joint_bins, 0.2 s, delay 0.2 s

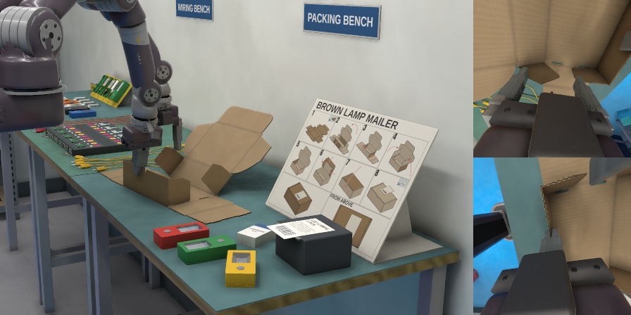R joints -28 48 39 74 40 19 -101, 405 49 67, -3 22 -98, 100 4 -2, 2. L joints -6 53 31 64 0 30 -83, 523 138 90, 2 0 -100, -100 0 -2, 94. Torso joints 827. Base. Camera -366 -1501 546, 56 79 -25, 82 -57 0

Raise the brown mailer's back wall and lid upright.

128 128 128 128 128 128 128 1 127 121 134 137 128 119 129 254 128 128 128 128
